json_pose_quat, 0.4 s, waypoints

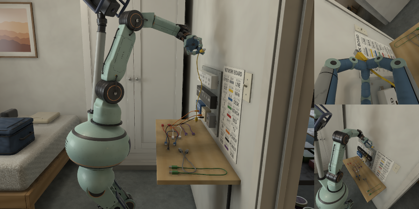R 448 -81 1332, 7 -89 -45, -3 45 -89, 0, tips 0 -8 131, 8 2 133, -8 2 133. Base. Camera -144 -1226 1344, 29 93 -23, 96 -30 1
{"arm": {"position": [0.448, -0.081, 1.332], "rotation": [0.021, -0.033, 0.852, -0.523], "gripper": 0.000, "thumb": [0.000, -0.008, 0.131], "index": [0.008, 0.002, 0.133], "middle": [-0.008, 0.002, 0.133]}, "base": [0.000, 0.000, 0.000]}

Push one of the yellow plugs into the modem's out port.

{"arm": {"position": [0.451, -0.078, 1.331], "rotation": [0.021, -0.034, 0.852, -0.522], "gripper": 0.002, "thumb": [0.000, 0.001, 0.124], "index": [-0.011, -0.006, 0.116], "middle": [0.011, -0.006, 0.116]}}
